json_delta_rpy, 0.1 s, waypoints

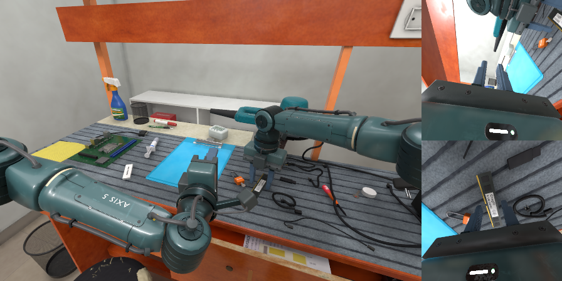R 594 -153 958, 0 0 -100, -55 -83 0, 42. L 498 -4 1108, 98 -19 1, 1 0 -100, 22. Base. Head 0 29. Camera 120 0 1361, 88 0 -48, 0 -100 0

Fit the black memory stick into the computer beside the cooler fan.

{"right": {"position": {"x": 0.0, "y": 0.0, "z": -4.0}, "rotation": {"roll": 0.0, "pitch": -0.1, "yaw": 0.4}}, "left": {"rotation": {"roll": -0.5, "pitch": 0.1, "yaw": -0.1}}, "base": {"forward": 0.4, "left": 0.4, "turn_left": 0.0}, "head": {"pan": 0.0, "tilt": -0.3}}
